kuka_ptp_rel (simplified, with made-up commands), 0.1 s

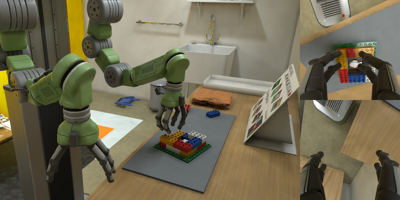R joints 14 -32 86 61 116 152 67, 431 -283 927, 0 0 -100, 82 57 0, 126, tips 18 -74 147, 18 74 147, -18 74 147, -18 -74 147. L joints -6 -22 61 76 111 159 12, 438 157 885, -2 -1 -100, 24 97 -1, 42, tips 18 29 146, 18 -29 146, -18 -30 146, -18 29 146. Torso joints 713. Base. Camera 880 -659 1333, -52 78 -35, 83 56 2

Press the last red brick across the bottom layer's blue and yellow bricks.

L: PTP_REL {A1 3.54, A2 -1.97, A3 1.64, A4 -0.06, A5 1.16, A6 -1.33, A7 -5.89}
L: GRIP(44.7)
